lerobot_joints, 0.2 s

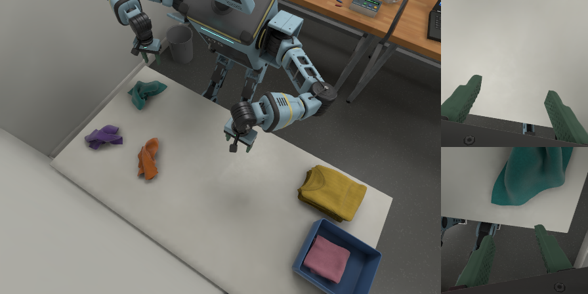R joints 150 64 -112 138 -77 84 -130, 348 -256 959, 0 1 -100, 37 -93 -1, 50. L joints 129 54 -85 95 97 -102 41, 526 328 1009, -1 -1 -100, -1 -100 1, 80. Torso joints 380. Base. Camera 919 487 1898, -35 -22 -91, -54 84 1
{"right_j1.pos": 149.7, "right_j2.pos": 63.8, "right_j3.pos": -111.6, "right_j4.pos": 138.4, "right_j5.pos": -76.6, "right_j6.pos": 84.1, "right_j7.pos": -130.0, "right_grip.pos": 46, "left_j1.pos": 128.7, "left_j2.pos": 54.4, "left_j3.pos": -85.5, "left_j4.pos": 94.9, "left_j5.pos": 97.5, "left_j6.pos": -102.0, "left_j7.pos": 40.8, "left_grip.pos": 72, "t1.pos": 380.4, "forward.pos": 0.0, "left.pos": 0.0, "turn_left.pos": 0.0}

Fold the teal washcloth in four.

{"right_j1.pos": 149.6, "right_j2.pos": 63.8, "right_j3.pos": -111.6, "right_j4.pos": 138.4, "right_j5.pos": -76.6, "right_j6.pos": 84.1, "right_j7.pos": -130.1, "right_grip.pos": 46, "left_j1.pos": 128.7, "left_j2.pos": 54.4, "left_j3.pos": -85.5, "left_j4.pos": 94.9, "left_j5.pos": 97.5, "left_j6.pos": -102.0, "left_j7.pos": 40.8, "left_grip.pos": 72, "t1.pos": 380.4, "forward.pos": -5.2, "left.pos": -27.0, "turn_left.pos": 0.0}
